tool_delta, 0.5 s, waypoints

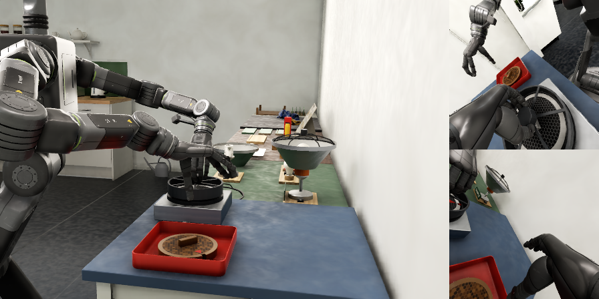R -31 284 1028, 42 91 2, 80 -38 47, 96, tips 15 -12 123, 21 101 126, 4 106 126, -12 107 122, -28 104 102. L -90 340 1328, 0 100 0, 18 0 98, 36, tips 15 -20 124, 21 -70 125, 4 -72 125, -13 -67 121, -28 -69 109. Base. Camera 461, 0 19 98, 100 -2 0

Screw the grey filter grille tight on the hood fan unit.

R500500500t500500500i500504498m500500500r500500500l501500500 L499502502500500561483t502473492i499517495m500509497r500500500l500501500 B500500500
